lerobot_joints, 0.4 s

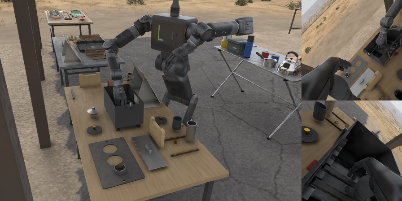R joints 55 28 -86 81 63 -37 -3, 477 -36 84, 0 0 -100, 54 84 0, 21, tips 14 28 124, 24 64 125, 6 65 125, -10 42 59, -22 41 54. L joints -36 113 39 99 125 -55 -28, 455 339 444, 0 0 -100, -70 71 0, 96, tips 15 12 123, 21 -106 124, 4 -106 125, -13 -107 122, -28 -104 102. Torso joints 380. Base. Camera 1535 970 883, -72 -53 -45, -61 79 4
{"right_j1.pos": 55.5, "right_j2.pos": 28.4, "right_j3.pos": -85.7, "right_j4.pos": 81.2, "right_j5.pos": 62.9, "right_j6.pos": -36.5, "right_j7.pos": -2.8, "right_grip.pos": 22, "right_thumb_x.pos": 14.3, "right_thumb_y.pos": 28.2, "right_thumb_z.pos": 124.1, "right_index_x.pos": 23.7, "right_index_y.pos": 64.3, "right_index_z.pos": 124.8, "right_middle_x.pos": 6.1, "right_middle_y.pos": 64.7, "right_middle_z.pos": 125.1, "right_ring_x.pos": -9.9, "right_ring_y.pos": 41.9, "right_ring_z.pos": 58.9, "right_little_x.pos": -22.1, "right_little_y.pos": 40.8, "right_little_z.pos": 53.6, "left_j1.pos": -36.0, "left_j2.pos": 112.7, "left_j3.pos": 39.2, "left_j4.pos": 98.8, "left_j5.pos": 124.8, "left_j6.pos": -54.7, "left_j7.pos": -28.4, "left_grip.pos": 100, "left_thumb_x.pos": 15.0, "left_thumb_y.pos": 12.0, "left_thumb_z.pos": 123.1, "left_index_x.pos": 21.1, "left_index_y.pos": -105.7, "left_index_z.pos": 124.2, "left_middle_x.pos": 4.0, "left_middle_y.pos": -106.2, "left_middle_z.pos": 125.3, "left_ring_x.pos": -12.6, "left_ring_y.pos": -106.9, "left_ring_z.pos": 121.5, "left_little_x.pos": -28.2, "left_little_y.pos": -104.4, "left_little_z.pos": 102.2, "t1.pos": 380.1, "forward.pos": 0.0, "left.pos": 0.0, "turn_left.pos": 0.0}

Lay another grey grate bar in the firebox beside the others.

{"right_j1.pos": 56.3, "right_j2.pos": 29.3, "right_j3.pos": -85.2, "right_j4.pos": 83.4, "right_j5.pos": 62.6, "right_j6.pos": -38.0, "right_j7.pos": -1.6, "right_grip.pos": 23, "right_thumb_x.pos": 15.3, "right_thumb_y.pos": 28.4, "right_thumb_z.pos": 124.2, "right_index_x.pos": 23.7, "right_index_y.pos": 65.0, "right_index_z.pos": 124.8, "right_middle_x.pos": 6.1, "right_middle_y.pos": 65.3, "right_middle_z.pos": 125.1, "right_ring_x.pos": -9.8, "right_ring_y.pos": 41.2, "right_ring_z.pos": 63.9, "right_little_x.pos": -21.8, "right_little_y.pos": 40.1, "right_little_z.pos": 57.9, "left_j1.pos": -35.9, "left_j2.pos": 112.7, "left_j3.pos": 39.2, "left_j4.pos": 98.8, "left_j5.pos": 124.7, "left_j6.pos": -54.7, "left_j7.pos": -28.4, "left_grip.pos": 100, "left_thumb_x.pos": 15.0, "left_thumb_y.pos": 12.0, "left_thumb_z.pos": 123.1, "left_index_x.pos": 21.1, "left_index_y.pos": -105.7, "left_index_z.pos": 124.2, "left_middle_x.pos": 4.0, "left_middle_y.pos": -106.2, "left_middle_z.pos": 125.3, "left_ring_x.pos": -12.6, "left_ring_y.pos": -106.9, "left_ring_z.pos": 121.5, "left_little_x.pos": -28.2, "left_little_y.pos": -104.4, "left_little_z.pos": 102.2, "t1.pos": 380.1, "forward.pos": 0.0, "left.pos": 0.0, "turn_left.pos": 0.0}
